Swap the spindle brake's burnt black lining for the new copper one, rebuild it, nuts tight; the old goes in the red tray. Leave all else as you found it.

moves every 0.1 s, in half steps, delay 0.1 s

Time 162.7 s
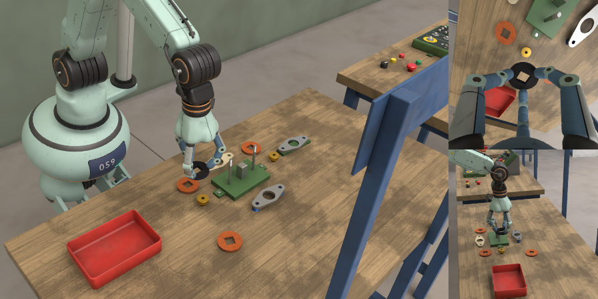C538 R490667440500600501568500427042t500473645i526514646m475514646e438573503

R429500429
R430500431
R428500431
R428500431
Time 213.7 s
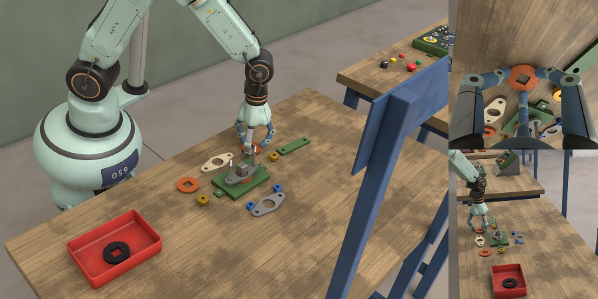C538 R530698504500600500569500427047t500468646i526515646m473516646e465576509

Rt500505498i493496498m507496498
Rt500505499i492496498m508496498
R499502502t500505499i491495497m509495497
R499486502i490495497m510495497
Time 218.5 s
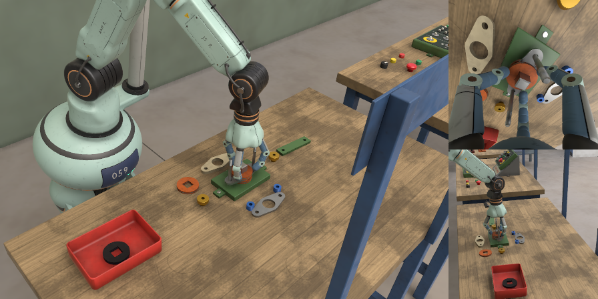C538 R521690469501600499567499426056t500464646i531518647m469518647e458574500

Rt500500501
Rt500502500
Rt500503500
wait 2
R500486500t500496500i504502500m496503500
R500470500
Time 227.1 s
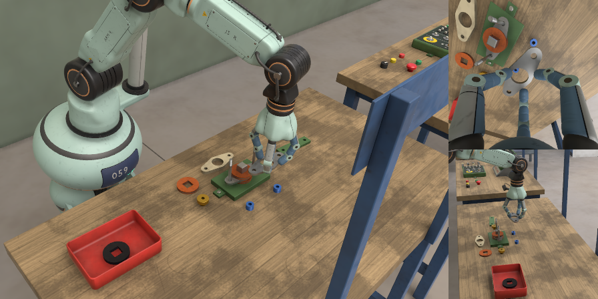C538 R534668452496600504570505429041t500470646i524516646m477514645e466581492

R458496553
R459504555501500498500
R462510551
R472516536
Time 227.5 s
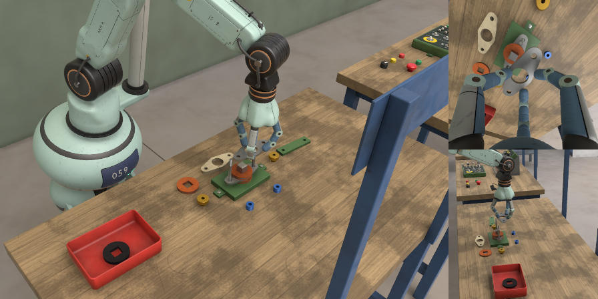C538 R525668464497600504570505429041t500470646i524516646m477514645e457574499

R485518518502500501500
R494512508
hold
hold
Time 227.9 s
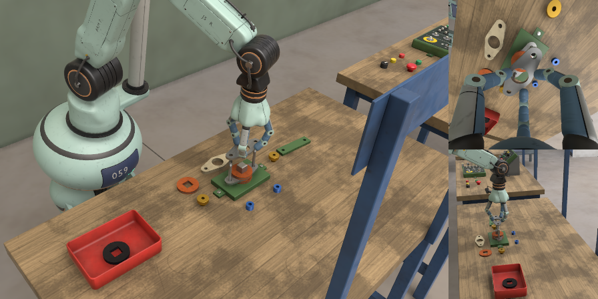C538 R522672467497600505570506429041t500470646i524516646m477514645e454572502

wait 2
R503504500
R503508500
R501508498
R500508500502498501500
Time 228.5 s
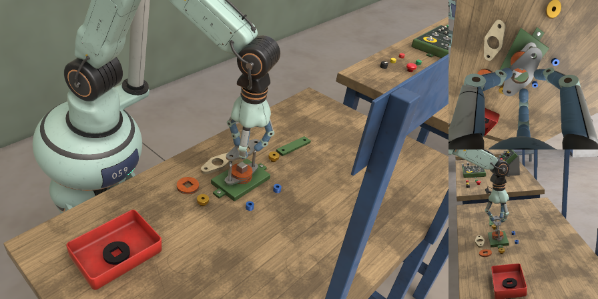C538 R522672467497600505570506429041t500470646i524516646m477514645e455572501

R499508502
R500508500500500500500
R500506500
hold
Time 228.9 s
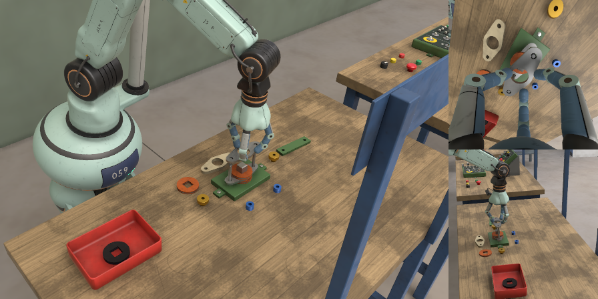C538 R522674467496600505570506429041t500470646i524516646m477514645e456573501

hold
hold
R500510500
R500524500
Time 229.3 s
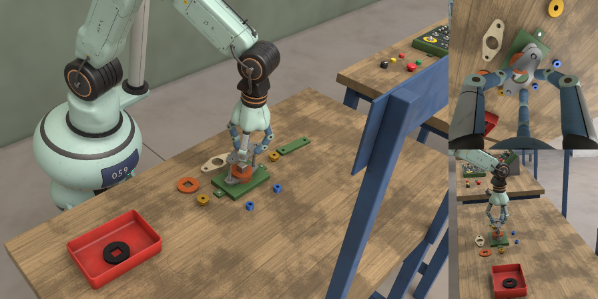C538 R522675467496600505570506429041t500470646i524516646m477514645e456573501

R500536500
R498542499
R498542499
R500536500
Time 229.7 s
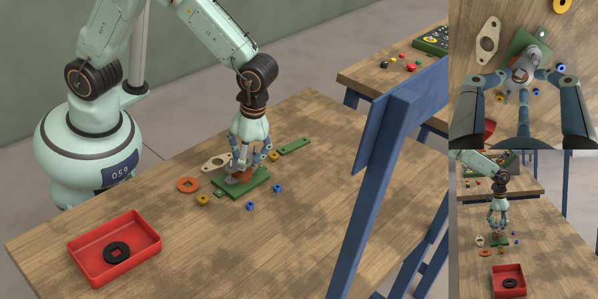C538 R522683467496600505570506429041t500470646i524516646m477514645e458574499

R500526500
R500516500m503497499
R500506500t500502499i501499499m499499500
Rt500494500i507502500m492503501
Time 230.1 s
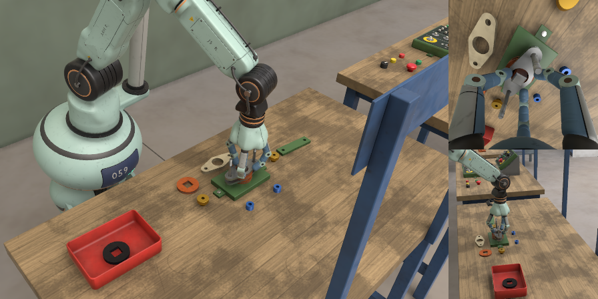C538 R522688467496600505570506429041t500470646i524516646m477514645e461576498

Rt500490500i511505501m488506502
Rt500489500i511505501m488506501
Rm493504501
hold
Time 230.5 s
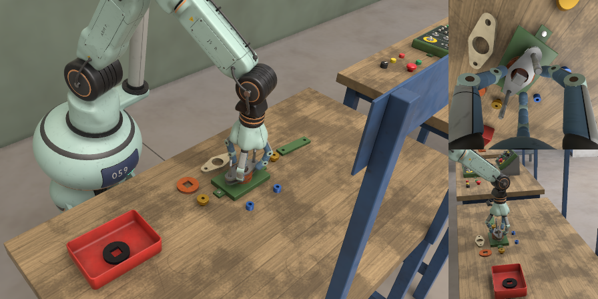C538 R522688467496600505570506429063t500460646i534520646m466519646e461576498

hold
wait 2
R500488500
R500474500
R500458500
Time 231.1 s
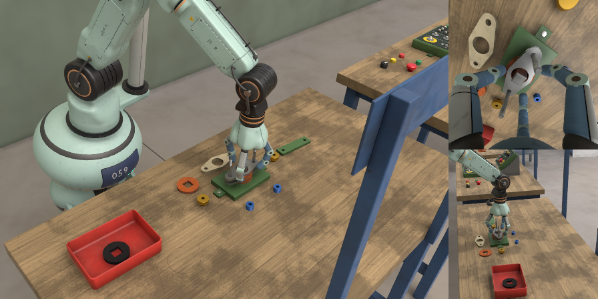C538 R522687467496600505570506429066t500459646i536520646m465520647e460576498

R499448502
R500442500
R497446500
R487456500
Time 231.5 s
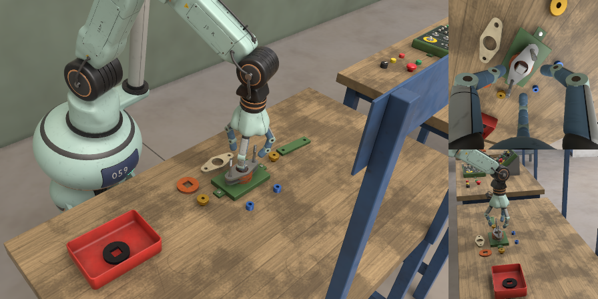C538 R522676467497600505570506429066t500459646i536520646m465520647e456573500

R474468496t500504501i496498501m504498500
R448480493498502499500
R425488489496502499500t500505500i496498500
R413494489494502498500i496498499m504497499
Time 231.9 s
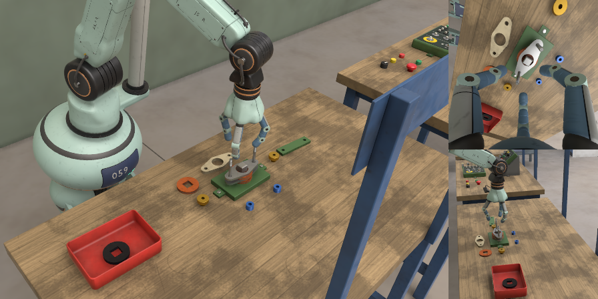C538 R516669467497600505570505429061t500461647i534519647m467519647e449569503

R408502488497502497500i499499500m501499500
R411516488497502497500
R418534488496502499500
R436556493
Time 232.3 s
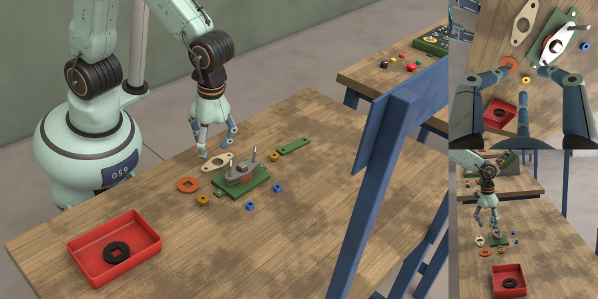C538 R497670464500600502569501428056t500464646i531518647m469518647e436564510

R455570494499502502500
R477574496
R491568498
R498552499
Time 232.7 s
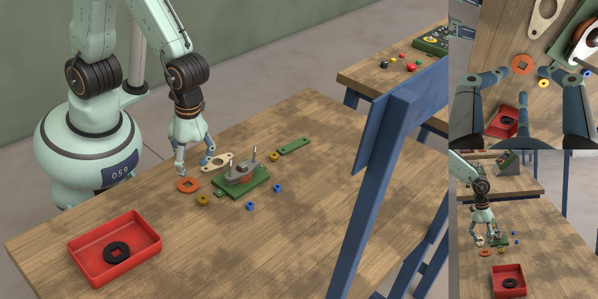C538 R486684462500600500568500427056t500464646i531518647m469518647e437565508

R500532500
R502516501
hold
R500500500
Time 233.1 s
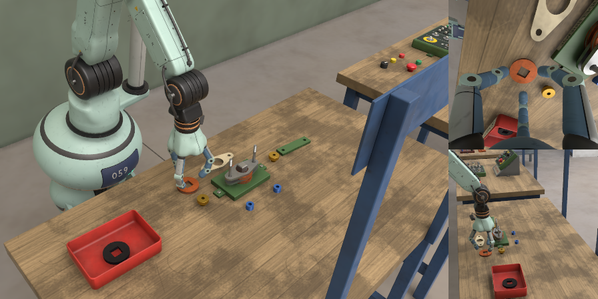C538 R486692462500600500568500427056t500464646i531518647m469518647e441567504

hold
R500502500
R500516500
R500528500498502499500
R500528500
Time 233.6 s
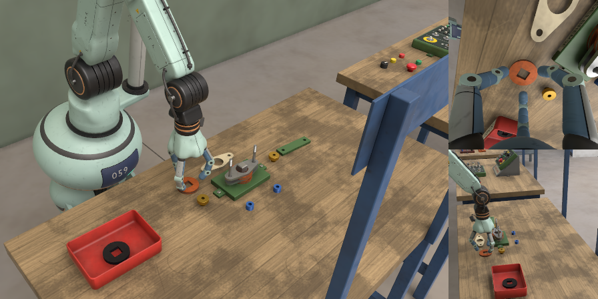C538 R486694462500600500568500427056t500464646i531518647m469518647e442567503

R500520500
R500512500
hold
hold
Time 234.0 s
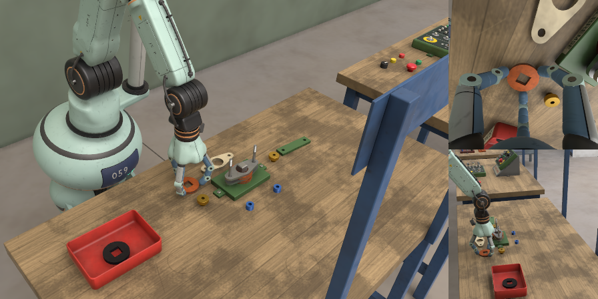C538 R486698462500600500567500426056t500464646i531518647m469518647e445568501

Ri495497500m505497500
hold
Ri495497500m501500500
Rt500508498i490495496m510495496
Rt500517495i480489491m520489491
Rt500522492i474486487m526485487
Rt500514496i483490493m517490493
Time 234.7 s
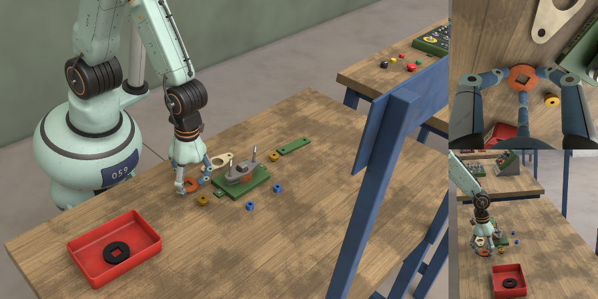C538 R486698462500600500568499426047t500467646i526515645m474515645e445568501

Rt500511497i483491493m517490493
Rt500512496i482490492m518490492
Rt500513495i481490491m519489491
Rt500514495i480489491m520488491
Rt500515495i479488490m521488490
Rt500516494i478488489m522487489
R500502500i477487488m523487488
R500488500
R499466502
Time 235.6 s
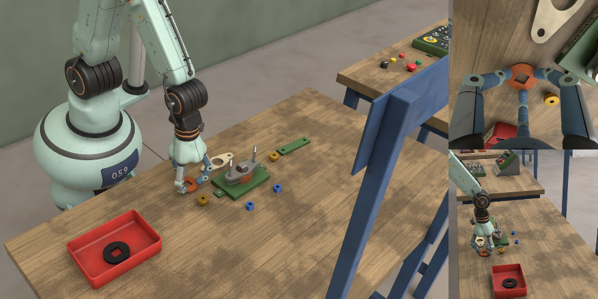C538 R486697462500600500567500426042t500470645i525514645m475514645e444568501

R499436502
R502416501
R512404502
R527404505
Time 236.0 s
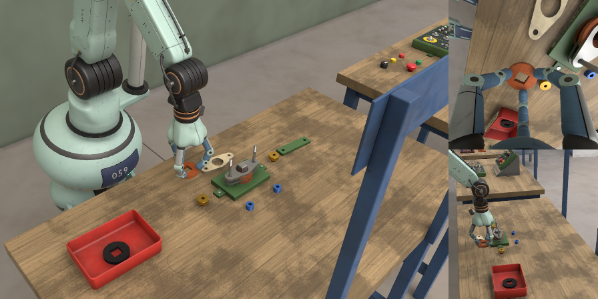C538 R486682463501600499567499426042t500470645i525513645m475514645e437565508

R553422508
R578446513
R594474516
R602492518
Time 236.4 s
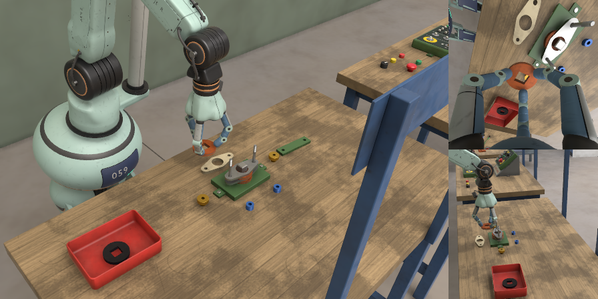C538 R499667465500600499567499426042t500470645i525513645m475514645e435564511

R596506516
R584516516
R555528510501500498500
R526540504
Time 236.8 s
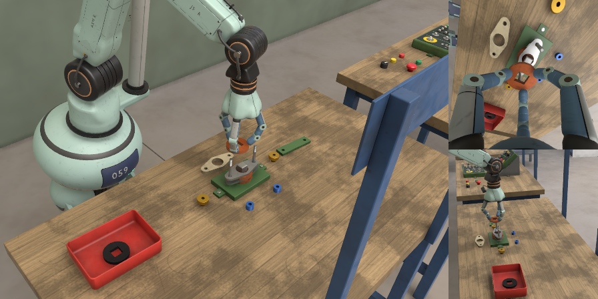C538 R519669469500600499567500426042t500470645i525513645m475514645e447568505

R510546501
R502544501
R500534500
R498524499
